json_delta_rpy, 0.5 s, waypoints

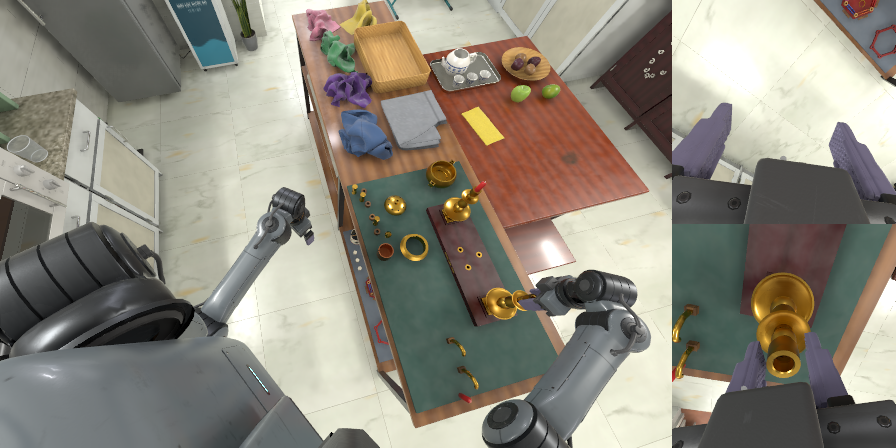R 635 -291 236, 0 0 -100, 99 -11 0, 39. L 317 337 164, 0 0 -100, 0 -100 0, 94. Base. Camera 199 40 978, 25 26 -93, 72 -70 0

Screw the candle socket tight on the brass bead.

{"right": {"position": {"x": 0.6, "y": -0.6, "z": -0.1}, "rotation": {"roll": 0.0, "pitch": 0.1, "yaw": 59.7}}, "left": {"position": {"x": 0.3, "y": 0.1, "z": 0.1}}, "base": {"forward": 0.1, "left": -0.1, "turn_left": 0.0}}
